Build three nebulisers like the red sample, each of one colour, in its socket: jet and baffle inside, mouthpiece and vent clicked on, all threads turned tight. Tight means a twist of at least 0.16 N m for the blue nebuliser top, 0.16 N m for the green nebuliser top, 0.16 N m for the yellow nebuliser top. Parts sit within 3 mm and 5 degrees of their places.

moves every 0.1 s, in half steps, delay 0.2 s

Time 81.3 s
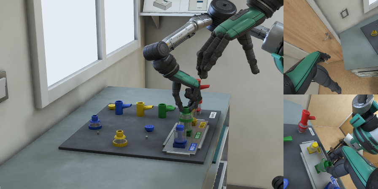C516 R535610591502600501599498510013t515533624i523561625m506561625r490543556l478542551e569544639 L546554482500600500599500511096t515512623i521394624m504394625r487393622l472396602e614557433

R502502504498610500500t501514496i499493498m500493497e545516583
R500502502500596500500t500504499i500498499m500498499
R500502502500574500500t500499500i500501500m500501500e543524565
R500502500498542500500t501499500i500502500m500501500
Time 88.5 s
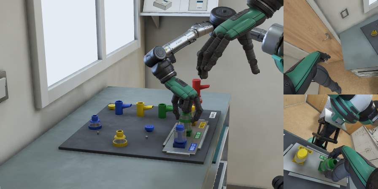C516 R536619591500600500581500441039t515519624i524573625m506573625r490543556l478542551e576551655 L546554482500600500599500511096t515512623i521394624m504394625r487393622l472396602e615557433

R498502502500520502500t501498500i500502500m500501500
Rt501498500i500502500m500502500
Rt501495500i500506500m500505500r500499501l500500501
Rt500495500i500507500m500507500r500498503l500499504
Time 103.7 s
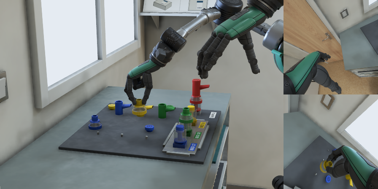C516 R504599591499600500401499513013t514533625i524560626m506561625r490541558l479540552e579538652 L546554482500600500599500511096t515512623i521394624m504394625r487393622l472396602e615557433

R609492570500452498500
R609504570500450496500r500501499l500501499
R607510570500450496500
R603514567502452498500
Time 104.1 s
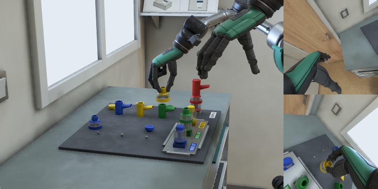C516 R523597602499600499401499485013t514533625i524560626m506561625r490542557l478541551e600549674 L546554482500600500599500511096t515512623i521394624m504394625r487393622l472396602e615557433

R590514558502460498500
R570514542500470498500
R541508527500480498500
R519504512
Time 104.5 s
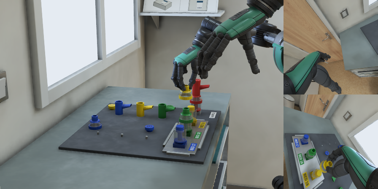C516 R540599614499600500409499458013t514533625i524560626m506561625r490542556l478542551e621569683 L546554483500600500599500511096t515512623i521394624m504394625r487393622l472396602e615557433

Rt503516495i499490497m499494498r499501499
hold
R500500500500500498500
hold
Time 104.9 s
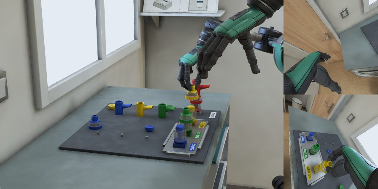C516 R542600615499600500411499454013t514533625i525560626m506561625r490543556l478542551e623572684 L546554482500600500599500511096t515512623i521394624m504394625r487393622l472396602e615557433

hold
R500516500496500502500
R500532500494500503500
R500538502494500503500
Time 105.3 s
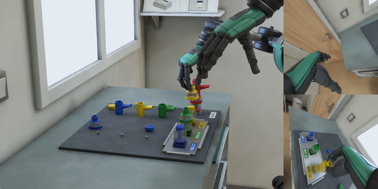C516 R543600615500600499411499454013t514533625i525560626m506561625r490543555l478542551e624573684 L546554482500600500599500511096t515512623i521394624m504394625r487393622l472396602e615557433

R500532502496500504500
R500526502
R500522500
R500520500
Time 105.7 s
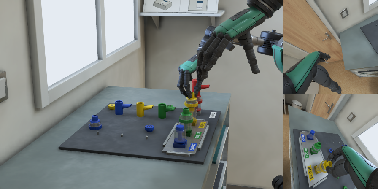C516 R542607615498600496411496454013t514533625i525560626m506561625r490543555l478542551e627576684 L546554482500600500599500511096t515512623i521394624m504394625r487393622l472396602e615557433

R500518498
R502512500
hold
Rt504518495i497488496m500493497
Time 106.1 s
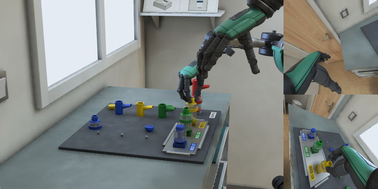C516 R542610615497600496411496454013t514533625i525560626m506561625r490543555l478542551e628577684 L546554482500600500599500511096t515512623i521394624m504394625r487393622l472396602e615557433

R500502500t504520493i496487495m500492496
Rt504521493i496486495m500491496
R500502500500508500500
R500502500500524500500
R500502500500542500500
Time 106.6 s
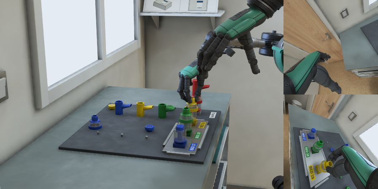C516 R542610615497600496411496455013t514533625i524560626m506561625r490543555l478542551e628577684 L546554482500600500599500511096t515512623i521394624m504394625r487393622l472396602e615557433

R500502500500558498500
R498502500500562498500t502511497i499493498m500495498
R496502500500550498500t501500500i500499500m500499500
R496502500502528500500t500499500i500501500m500501500
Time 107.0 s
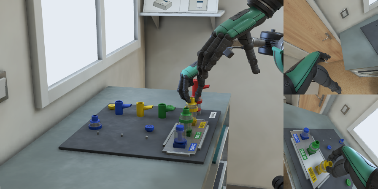C516 R542611615497600496402496483013t514533625i524560626m506561625r490543555l478542551e624573684 L546554482500600500599500511096t515512623i521394624m504394625r487393622l472396602e615557433

R496502500502514500500t500499500i500502500m500502500
Rt501499500i499503500m500502500
Rt501498500i499503500m500503500
R500500502t501492499i500509499m500508500r500499504l500499503
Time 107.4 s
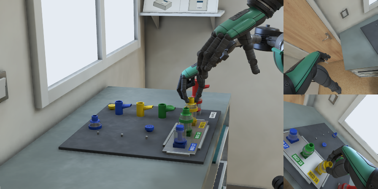C516 R542611615496600498400496502017t514530625i524562626m506563625r490543555l478542551e621570683 L546554482500600500599500511096t515512623i521394624m504394625r487393622l472396602e615557433

Rt501486499i500513499m500513500
Rt501481498i500516499m500517500r500498507l501498506
Rt501488500i500512500r500499503l501499503
Rt500495500m500505500r500500502l500500503
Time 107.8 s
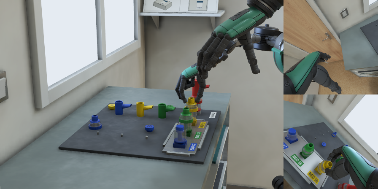C516 R542611615497600498400497502044t515517624i523576625m506576625r490541560l478540554e621570683 L546554482500600500599500511096t515512623i521394624m504394625r487393622l472396602e615557433

R500504500500494498500r500500502l500500502
R502518500503476494500
R502530498505452492500r500500502
R502530500505430494500r500500502l501500501
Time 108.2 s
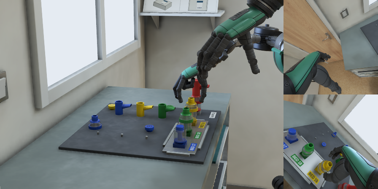C516 R542612615498600498400498496055t515511624i523582626m506582625r490541563l478540558e621571684 L546554482500600500599500511096t515512623i521394624m504394625r487393622l472396602e615557433

R500522502502420498500t500505500i500496500m500496500r500499502l501499502
R500516502498428502500t500506500i500495500m500495500
R500510502498450502500i500495500m500495500
R500504500500476502500t500504500i500495500m500495500
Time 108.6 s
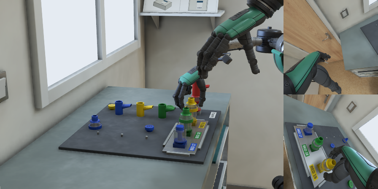C516 R542617615501600500414501449048t515515624i523579626m506578625r490540566l479539560e625574684 L546554482500600500599500511096t515512623i521394624m504394625r487393622l472396602e615557433

Rt500504500i500495500m500495500e498486502
R502500498500498500500i500494500m500495500
Rt500499500i500499500m501500500e498484502
Rt501506499i500497499m500498499r500500499l500501499
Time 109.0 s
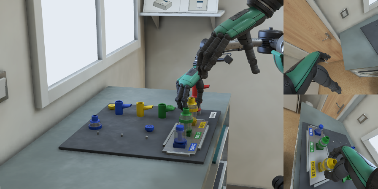C516 R542618615500600500420500440041t515518624i524575626m506574625r490540566l479539560e626572684 L546554482500600500599500511096t515512623i521394624m504394625r487393622l472396602e615556433

Rt501512498i499495498m500496498r500500497l501500497
Rt501516498i499493499m500493498l501500497
R500500500i499493499r500500497l501500497
Ri499492499m500493499r500500497l501500497
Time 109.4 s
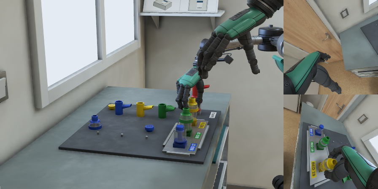C516 R542618615500600500420500440040t515519624i524574625m506573625r490540564l479539558e626571684 L546554482500600500599500511096t515512623i521394624m504394625r487393622l472396602e615557433

Re498496502
Rt501514497r500500497l500500498
hold
R500500498500514500500m500493498r500501497l500501498
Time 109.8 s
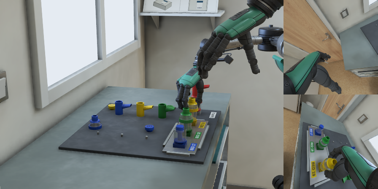C516 R542618615500600500420500440039t515519624i524574625m506573625r490540561l479539555e626571684 L546554482500600500599500511096t515512623i521394624m504394625r487393622l472396602e615557433

R500502498500540500500
R500504498502568500500
R500504498502590500500r500501499l500501499
R500502496500604500500
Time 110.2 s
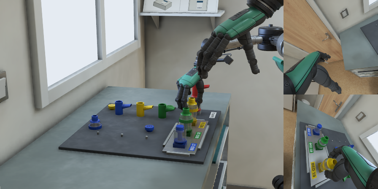C516 R542618615500600500411500454039t514519624i523574625m506573625r490540558l479540553e625570684 L546554482500600500599500511096t515512623i521394624m504394625r487393622l472396602e615557433

R500502496500612502500
R498502496500614502500t504514498r500501499l500501499
R498502496502616500500
R500502496502610500500t502509499i500495499m500495499
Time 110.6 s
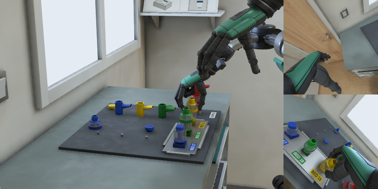C516 R542618614500600499403500523039t513519624i523574625m506573625r490541557l478541552e610567681 L546554482500600500599500511096t515512623i521394624m504394625r487393622l472396602e615557433

R500502496502594500500t500502500i500499500m500499500r500500501l500499501
R500502498502570498500t499500500i500501500m500501500r500499501
R500502498502538498500t500499500i500502500m500502500
Rt501498500i500502500m500502500
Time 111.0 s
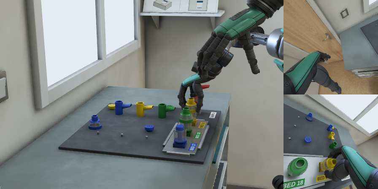C516 R542618614499600500440500580041t513518624i524574625m506573625r490542557l478541552e590564671 L546554482500600500599500511096t515512623i521394624m504394625r487393622l472396602e615557433

Rt501497500i500503500m500502500
Rt501494500i500506500m500507500r500500502l501500502
Rr500499504
Rt501497500m500504500l501499505
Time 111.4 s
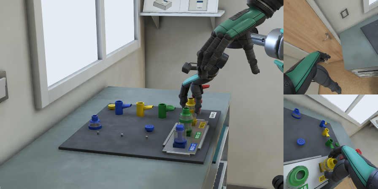C516 R542619614500600500449499586046t514516624i524577625m506577625r490541558l478541552e588564670 L546554482500600500599500511096t515512623i521394624m504394625r487393622l472396602e615557433

hold
R502498504498484500500r500500502l500499504
R501498506498458500500r500500502
R501498508498428500500r500500502l500500502
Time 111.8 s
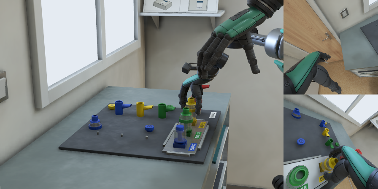C516 R542619614500600500448500586055t515512624i524582625m506582625r491540562l479539557e589564671 L546554482500600500599500511096t515512623i521394624m504394625r487393622l472396602e615557433

R502500504500402500500r500500502
R502500502500388500500r500500502
R502498500500384500500
R500498500500386500500r500500501
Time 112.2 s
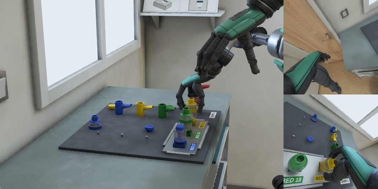C516 R542619615501600500408501539055t515512624i524582625m506582625r491540565l479539559e607567680 L546554482500600500599500511096t515512623i521394624m504394625r487393622l472396602e615557433

R500500500498390500500
R500500502498400502500t500505500i500495500m500495500
R498498502498414502500
R498498502498436502500t500505500i500495500m500495500
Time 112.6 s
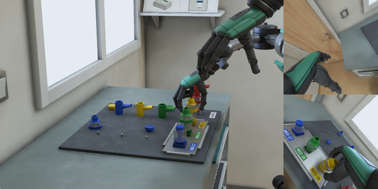C516 R542619615501600501404501473055t515512624i524582625m506582625r491540565l479539559e624569684 L546554482500600500599500511096t515512623i521394624m504394625r487393622l472396602e615557433

R498498500498466502500t500504500i500495500m500495500
Rt500504500i500495500m500495500
Rt500504500i500495500m500495500
Rt500499500i499500500m500498500
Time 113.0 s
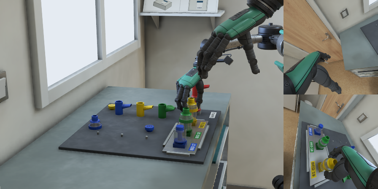C516 R542618615500600500420500440043t515517624i524575625m506575625r491540565l479539559e626569684 L546554482500600500599500511096t515512623i521394624m504394625r487393622l472396602e615557433

Rt501505499i499497499m500498499
Rt501512498i499495499m500496498r500501498l500500498
Rt501517497i500492499m500493498r500500497l501500497
Rt501515497
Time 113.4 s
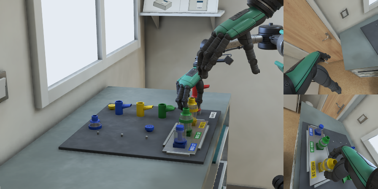C516 R542618615500600500420500440040t515518624i523574625m506573625r491540565l479539559e626569684 L546554482500600500599500511096t515512623i521394624m504394625r487393622l472396602e615557433

R500498500500502500500t501515497i499491498m500492498r499500497l501501497
R502500500500524498500r499500497
R502502498500550498500l500500498
R502502498500578500500i499492499r500501497l500500498
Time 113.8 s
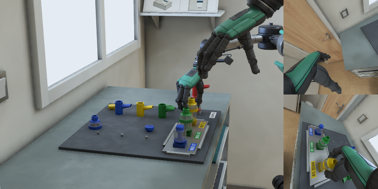C516 R542618615500600500419500442039t515519624i524573625m506573625r490540562l479540556e626569684 L546554482500600500599500511096t515512623i521394624m504394625r487393622l472396602e615557433

R502500498500594500500
R502500498500608500500r500501497l500501498
R500500498500614500500e394486479
R500500498502616500500
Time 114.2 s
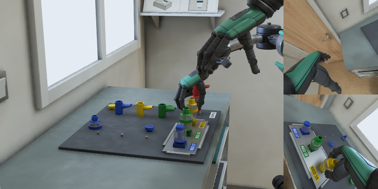C516 R542619615501600499400500492039t514519624i524574625m507573625r490541558l479540553e619569683 L546554482500600500599500511096t515512623i521394624m504394625r487393622l472396602e615557433

R500500500502616500500t503513498m499493498r500501499l500501499
R502500500502604498500t501506499i500497499m500497499
R502500500502586498500t499500500i500501500m500501500r500500501l500500501
R502500500502556498500t500499500r500499501l500499501e445490466
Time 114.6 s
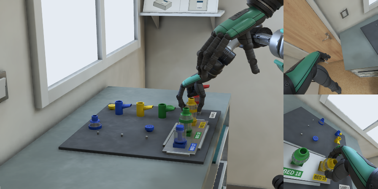C516 R542619615500600499429501571039t514519624i524574625m506573625r490542557l478542552e596566675 L546554482500600500599500511096t515512623i521394624m504394625r487393622l472396602e615556433

Rt500499500i500502500m500502500
Rt501498500i500502500m500502500
Rt501496500i500504500m500504500
R500500500500500500500t501494500i500506500m500506500r500500503l501499502
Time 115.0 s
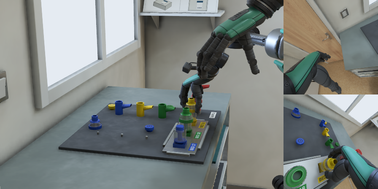C516 R542619615500600500449500586043t513517624i524576625m506575625r490541558l478541553e590565671 L546554482500600500599500511096t515512623i521394624m504394625r487393622l472396602e615557433

Rt501496500r500500504l501498503
Rl500499502
R500498498500492500500r500500502l500500502
R500498498500468500500r500500502
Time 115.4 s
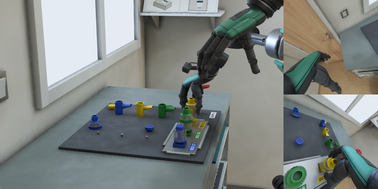C516 R542619615500600500449500586054t514512624i524581625m507581625r490540561l478539555e590565671 L546554482500600500599500511096t515512623i521394624m504394625r487393622l472396602e615557433

R500498500500440500500r500500502l501500502
R500500502500412500500i499500500r500500502
R500498500500394500500r500500502l500500502
R502498500500386500500r500500502l500500502
